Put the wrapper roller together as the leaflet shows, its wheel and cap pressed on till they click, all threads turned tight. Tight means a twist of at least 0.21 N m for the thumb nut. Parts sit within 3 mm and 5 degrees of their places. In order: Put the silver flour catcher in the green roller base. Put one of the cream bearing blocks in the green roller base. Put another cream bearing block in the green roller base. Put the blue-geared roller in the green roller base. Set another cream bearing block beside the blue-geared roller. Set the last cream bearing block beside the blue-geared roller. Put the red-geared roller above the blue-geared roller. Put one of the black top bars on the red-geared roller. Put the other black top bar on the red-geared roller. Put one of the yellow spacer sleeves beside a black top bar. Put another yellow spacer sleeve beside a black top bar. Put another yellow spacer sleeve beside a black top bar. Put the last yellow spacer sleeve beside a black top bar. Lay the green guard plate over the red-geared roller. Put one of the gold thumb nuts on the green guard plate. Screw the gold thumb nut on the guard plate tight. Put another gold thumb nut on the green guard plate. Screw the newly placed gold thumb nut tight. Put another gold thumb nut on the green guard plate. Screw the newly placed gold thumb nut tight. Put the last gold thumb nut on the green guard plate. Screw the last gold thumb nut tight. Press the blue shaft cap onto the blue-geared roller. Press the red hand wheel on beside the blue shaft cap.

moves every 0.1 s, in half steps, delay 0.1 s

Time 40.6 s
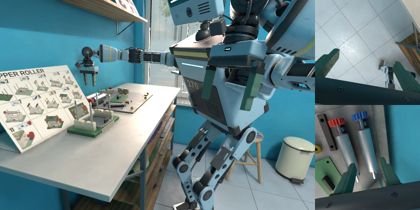C519 R386565529500600501403500524047e461514547 L538529338486598485459508591110e611508319

hold
R500498498502500500500
hold
hold
hold
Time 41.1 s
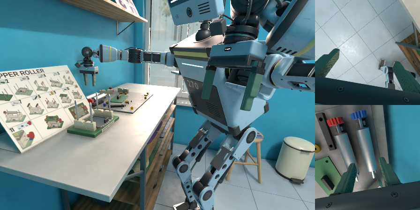C519 R386565529500600502403500524047e460514547 L538529338486598485459508591110e611508319

R498526498498500500500
R498552496
R498570496498500500500
R498576498
R500570500
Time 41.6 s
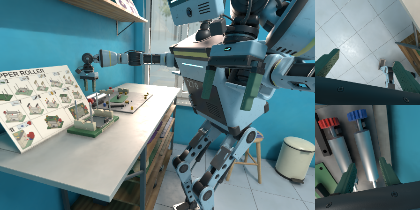C519 R386577529500600500403500524047e460518547 L538529338486598485459508591110e611508319

R500556500
R500532500
hold
hold
R500500500500500500460
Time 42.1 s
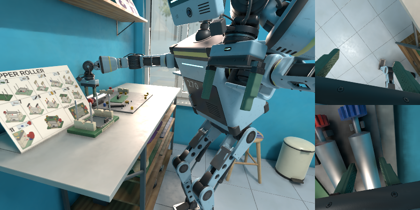C519 R386587529500600500403500524047e460523545 L538529338486598485459508591110e611508319

R500500500500500500460
R500500500500500500460
R500500500500500500490
R500496500500500500490
R500474500500500500490
R500448498
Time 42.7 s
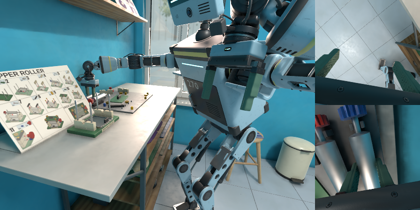C519 R386587529500600500403500524033e460523545 L538529338486598485459508591110e611508319

R506420495
R515404489
R534408473
R554424457
R565436448
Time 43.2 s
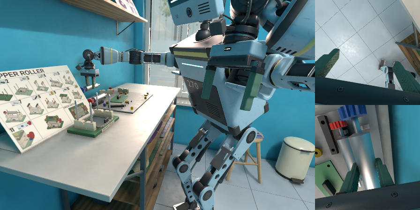C519 R389567526499600501403499524033e462515550 L538529338486598485459508591110e611508319

R569444441e515480527
R568450437e512478519
R568452433
R563456424
R554460414500502498500
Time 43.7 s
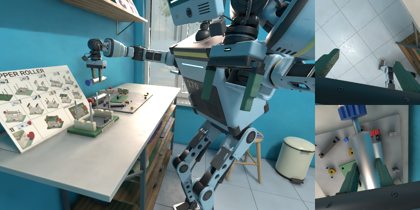C519 R407553509499600501403499524033e466510557 L538529338486598485459508591110e611508319

R545470407
R537478402
R527484399
R520488398
R514494396e479488426
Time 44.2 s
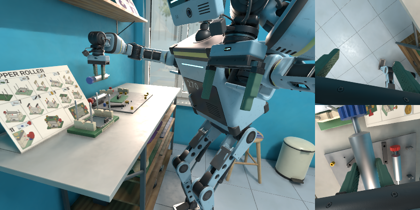C519 R418545484500600501403500525033e460507545 L538529338486598485459508591110e610508319

R512498394e480488416
R510498395e483490409
R510498395e489494409
R510496397498502500500e495490408
R510498397
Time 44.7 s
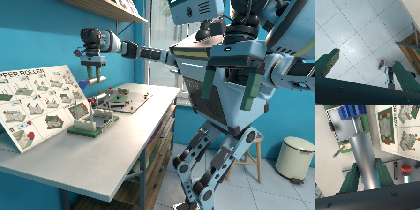C519 R420545455500600501403500525033e455505522 L538529338486598485459508591110e611508319

R509498405
R508504417
R505512445
R504524474
R501520494500500500500
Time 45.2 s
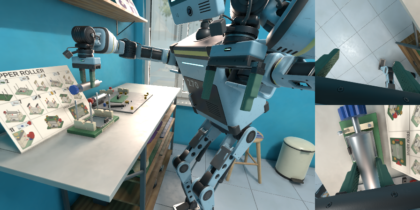C519 R422546432500600501403500526033e456504499 L538529338486598485459508591110e611507319

hold
R500496500
hold
R502498502
R515506511
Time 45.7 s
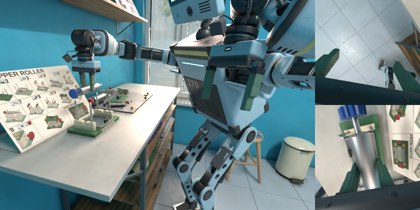C519 R422549431500600501403500526033e456505498 L538529338486598485459508591110e611507319

R526520518
R519550514
R509578505
R502592500
R500588500
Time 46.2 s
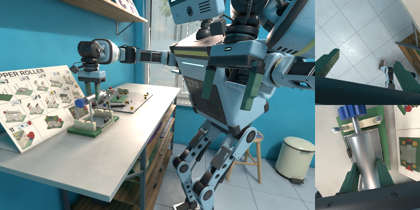C519 R426559434500600501403500526033e455511504 L538529339486598485459508591110e611507319

R500568500
R500548500
R502532500
R502522500
R500518500
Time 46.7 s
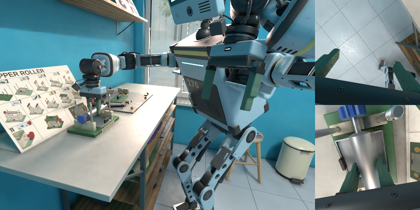C519 R426578434500600501403500526033e455520504 L538529338486598485459508591110e611507319

R500518500
R500516500
R500516500
R500510500
hold
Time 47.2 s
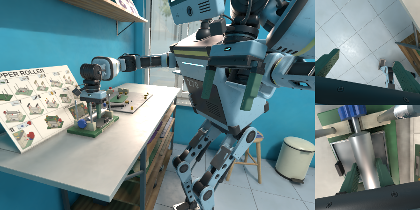C519 R426583434500600501403500526033e455523504 L538529338486598485459508591110e611507319

hold
R500500500502502500513
hold
R500500500500500500500
hold
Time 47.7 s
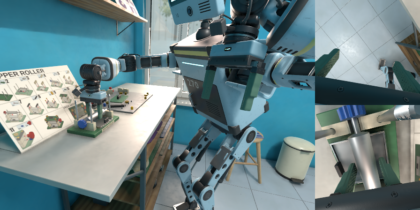C519 R426583433500600501404500527046e455523503 L538529338486598485459508591110e611507319

R500486500
R502460500
R502430500
R500408500
R500396502
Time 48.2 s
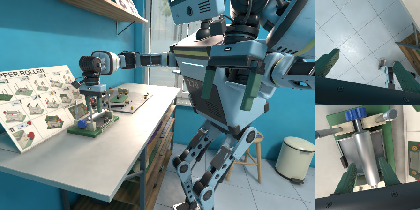C519 R426572433500600501404500526046e455519504 L538529338486598485459508591110e611507319

R500390502
R496408520500496500505
R489438553500492500500
R482470584500488500505
R477494601500484500500
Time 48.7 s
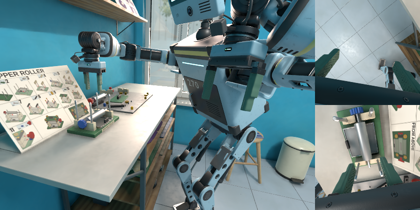C519 R425549441500600501403499522056e454507508 L538529338486598485459508591110e611507319

R478510607502484500506
R478514607502484500500e509506594
R476514605500484500505e512506587
R476514607500484498500e518508585
R478512605500484500506
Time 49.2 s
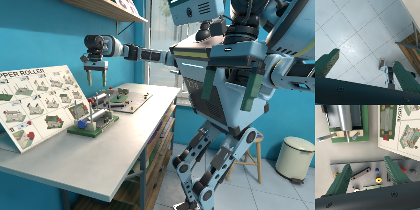C519 R419551470500600501400499507067e456509533 L538529338486598485459508591110e611508319

R478514607502484500500
R478514607502484500505
R476514605500484500500
R476514607500484500506
R478512607500484500500
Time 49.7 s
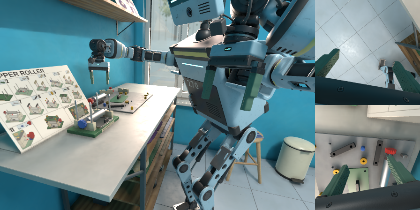C519 R414555499500600501400500491084e464511554 L538529338486598485459508591110e611508319

R478514607500484500506
R476514607502484500500
R476512607502484500505e530500539
R478512607500484500500e525496534
R478514605500484500506
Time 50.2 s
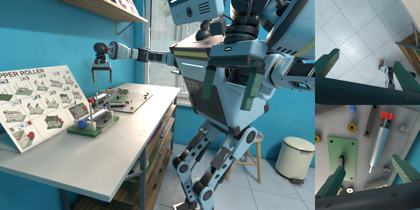C519 R408559529500600501403500476095e472513567 L538529338486598485459508591110e611508319

R476514605500482502500
R476514605502482502505
R478512607502484500500
R479512598500486500504
R482512586500486500500
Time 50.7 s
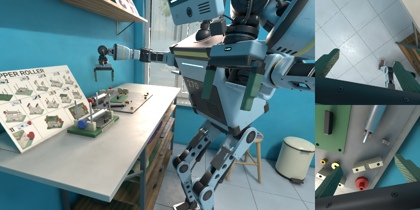C519 R402562558500600501408501461110e477514572 L538529338486598485459508591110e611508319

R488508559502490500500
R494504527
hold
hold
hold
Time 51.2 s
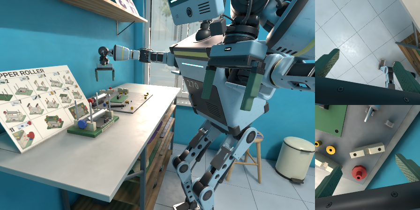C519 R401564569500600501410501456110e477514572 L538529338486598485459508591110e611508319

hold
R500524500
R500552500
R500572500498500500500
R500578500
R500572500
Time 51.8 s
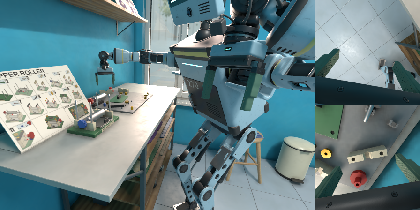C519 R401573569500600501410501456110e477517572 L538529338486598485459508591110e611508319

R500558500
R500532500
hold
hold
R500500498500500500460
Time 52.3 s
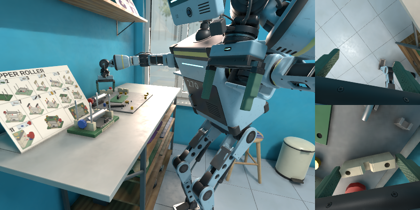C519 R401586569500600501410500456110e477521572 L538529338486598485459508591110e611508319

R500500500500500500460
R500500500500500500460
R500500500500500500490
R500496500500500500490
R500474500500500500490
R502446498e501476506
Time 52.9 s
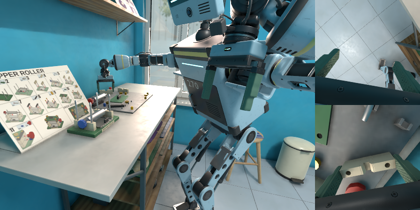C519 R401586569500600501410500456100e477521572 L538529338486598485459508591110e611508319

R503420490
R508406475500504500500
R517424444500510500500
R526448415500516500500
R529464401500518498500
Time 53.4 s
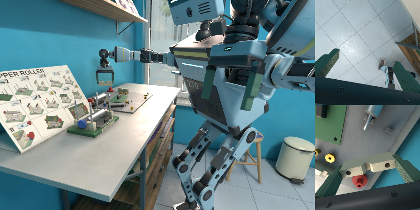C519 R402566562500600501409500460100e478514574 L538529338486598485459508591110e611508319

R528470397500518498500
R528474395500518500500
R530474395498518500500
R530472397498518498500e480490476
R528472397500518498500e477486472
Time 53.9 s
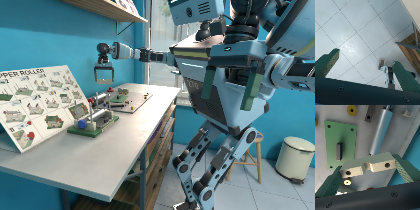C519 R410558534499600501403500476100e476513571 L538529338486598485459508591110e611508319

R528472397500518500500
R530474397500518500500
R530470397498518500500
R530472397500518500500
R529472399500518500500
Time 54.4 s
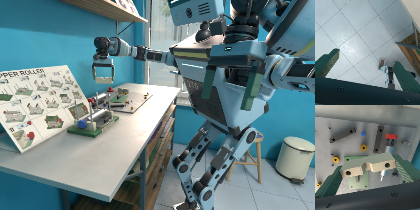C519 R417550506500600501400500493100e468510561 L538529338486598485459508591110e610508319

R528472397500520500500
R530472397500520498500e471480432
R530472397498518498500e473478426
R528472397498518500500e477476422
R531474399500518500500
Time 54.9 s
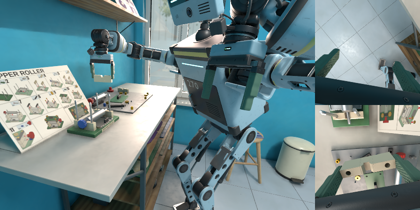C519 R425542477500600501401500511100e459505542 L538529338486598485459508591110e611508319

R529474403500516502500
R526480411500514500500e493468426 Le500502500
R516498438500512500500e497476450
R509516469e500492478
R503518490498502500500e500502498
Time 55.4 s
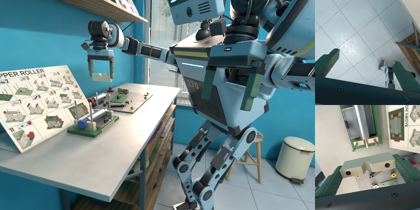C519 R431537453500600502403499525100e456499523 L538529338486598485459508591110e611507319

R500508498e498508500
Re500500500
hold
hold
R498514502
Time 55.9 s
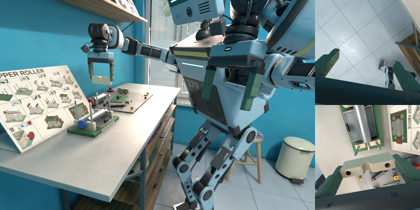C519 R432540451500600501403499526100e456499522 L538529338486598485459508591110e611508319

R498530502
R498536500
R500532500
R500530500
R500528500
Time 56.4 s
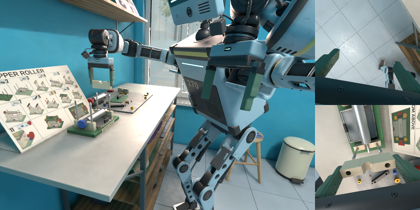C519 R431547452500600501403499526100e455503523 L538529338486598485459508591110e611507319

R500524500
R500520500
R500520500
R500522500
R500520500
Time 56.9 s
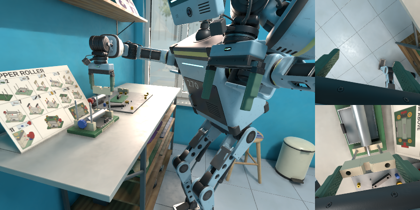C519 R431553452500600501403499526100e455506524 L538529338486598485459508591110e611507319

R500518500
R500510500
hold
hold
hold
R500518500
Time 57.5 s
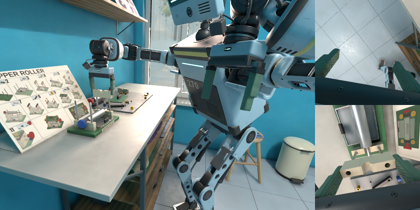C519 R431557452500600501403499526100e455508524 L538529338486598485459508591110e611507319

R500540500
R500558502
R500564500
R500560500
R500546500
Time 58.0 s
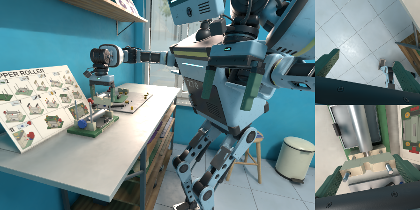C519 R431568452500600501403499526100e454513524 L538529338486598485459508591110e611507319

R500526500
hold
hold
R500502500500500498511
hold
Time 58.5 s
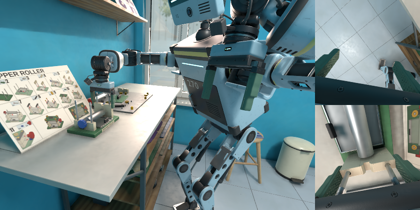C519 R431575452499600501403499526100e454516524 L538529338486598485459508591110e611507319

hold
hold
R500486500
R500462500
R500434500
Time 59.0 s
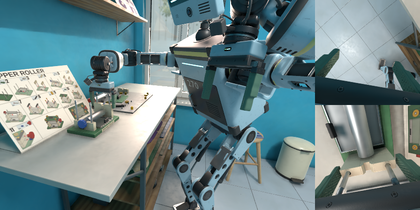C519 R431574452500600501403500526110e454516524 L538529338486598485459508591110e611508319

R500414500e502452500
R501406506502498500500
R500408520502496500500
R500438546500488500492
R497474577500476500500
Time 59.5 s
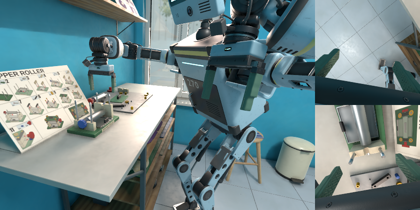C519 R431552454500600502403500525110e455505525 L538529338486598485459508591110e611507319

R497502599500470500493
R496512605500470500500
R498514603500470500494
R498514603500468500500
R498514603502468498494
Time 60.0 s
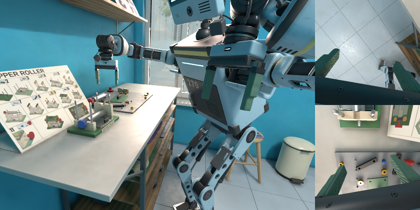C519 R431550479500600501400500499090e461507548 L538529338486598485459508591110e611507319

R496514603502470498500
R496512603500470500494
R498512605500470500500
R498514605502468500494
R498514603502468500500
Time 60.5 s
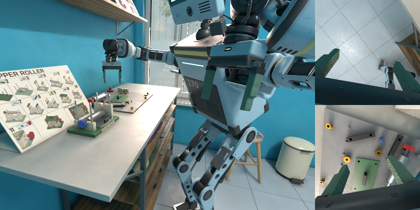C519 R431554507500600501405500470078e474510569 L538529338486598485459508591110e611507319

R498514603500470500494
R496514603500470500500
R496512603500468500494
R498512603502468500500
R498512603502470500494
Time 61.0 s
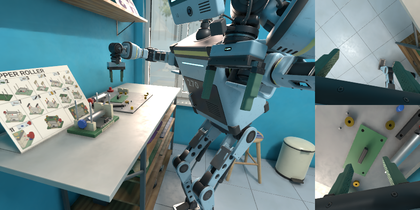C519 R431558535500600501418501443060e490512583 L538529338486598485459508591110e611507319

R498514603500470500500
R498514605500468500494e542508524
R496512603500468500500e536508521
R496512603502468500494e532506517
R496512603502468502500e525502514
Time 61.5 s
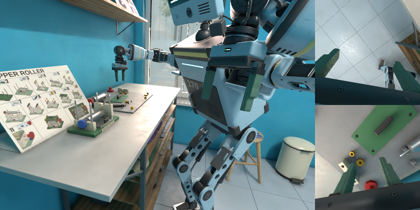C519 R431561564501600501438501422048e502514590 L538529338486598485459508591110e611508319

R499514597502472500496e521502512
R500512582500476500500e515502509
R497508557500482500500e506502503
R498504526
hold
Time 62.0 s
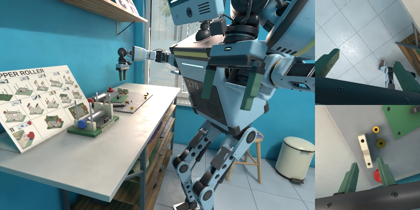C519 R431564587500600500458501409038e507514592 L538529338486598485459508591110e611508319

hold
hold
hold
R500524498
R500552498
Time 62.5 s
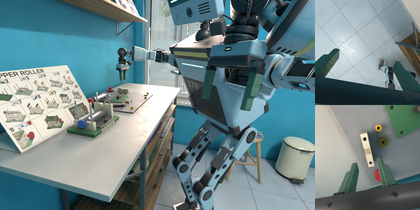C519 R431565588500600501459501409038e507514592 L538529338486598485459508591110e611508319

R502570498
R502576498498498502500
R500572498
R500558500
R500532500
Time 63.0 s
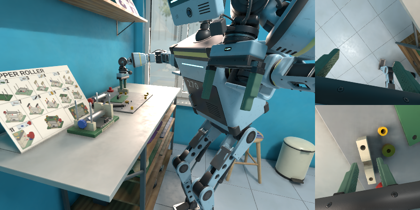C519 R431584587500600501460500409038e506515592 L538529338486598485459508591110e611508319

hold
hold
R500500500500500500462
R500500500
hold
hold
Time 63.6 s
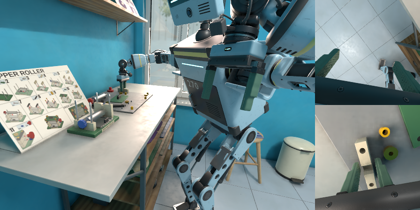C519 R431586587500600500460500409024e506515592 L538529338486598485459508591110e611508319

hold
hold
R500494500
R500474500
R500448498
R501422486
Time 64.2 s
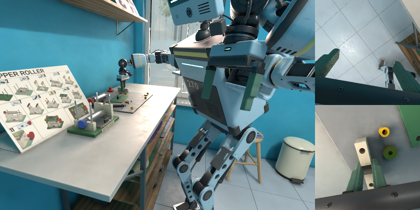C519 R431584588500600500460500409018e506515592 L538529338486598485459508591110e611508319

R501410470
R498428440
R498456412500498498500
R496474396500496498500
R496480392
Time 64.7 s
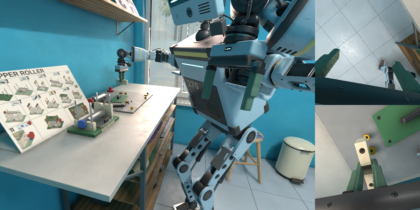C519 R431565575500600501460501408018e505513592 L538529338486598485459508591110e611508319

R498482392500496500500
R498482392
R498482392
R498482392498498500500e446490465 Le500502500
R498482392498496500500e444486461
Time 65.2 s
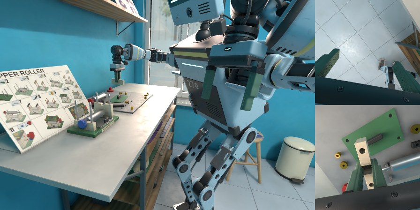C519 R429560545500600501462501407018e493514586 L538529338486598485459508591110e611508319

R498480392500496500500e439486454
R498484392500496498500
R496480392
R498482394500498500500
R498482392500496500500
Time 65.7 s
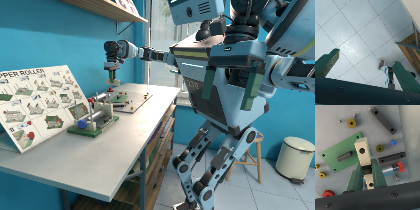C519 R428555516500600501465501406018e477511572 L538529338486598485459508591110e610508319

R498482392
R498482392500496500500e453484424
R498480394e456482418
R498480392e462482415
R498482392498496500500
